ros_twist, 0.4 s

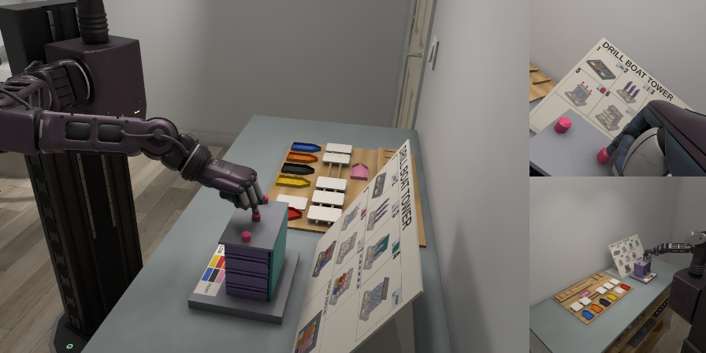R 611 -164 989, 30 20 -93, 89 30 35, 0, tips 18 37 68, 15 43 105, 5 37 62, -9 34 55, -18 33 50. Base. Camera 996 -731 1419, -47 74 -47, 84 54 1

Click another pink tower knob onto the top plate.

twist: {linear: {x: -0.002, y: -0.001, z: -0.018}, angular: {x: 0.00, y: 0.00, z: 0.00}}
gripper: {position: 0.000}
thumb: {thumb_x: 0.000, thumb_y: 0.000, thumb_z: 0.000}
index: {index_x: 0.000, index_y: -0.003, index_z: -0.002}
middle: {middle_x: 0.000, middle_y: 0.000, middle_z: 0.000}
ring: {ring_x: 0.000, ring_y: 0.000, ring_z: 0.000}
little: {little_x: 0.000, little_y: 0.000, little_z: 0.000}
cmd_vel: {linear: {x: 0.000, y: 0.000}, angular: {z: 0.000}}
